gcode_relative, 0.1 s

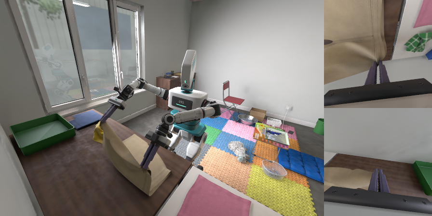R 765 -199 1052, 82 0 -57, 0 -100 0, 3. L 776 169 941, 72 0 -69, 0 100 0, 9. Base. Camera 1122 527 1478, -73 -55 -41, -62 79 3

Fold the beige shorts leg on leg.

T1 G91 G1 X-10.1 Y-0.1 Z-3.8 A0.0 B0.0 C0.0 S0.0
T2 G91 G1 X-6.7 Y0.8 Z-2.1 A0.0 B0.0 C0.0 S5.0
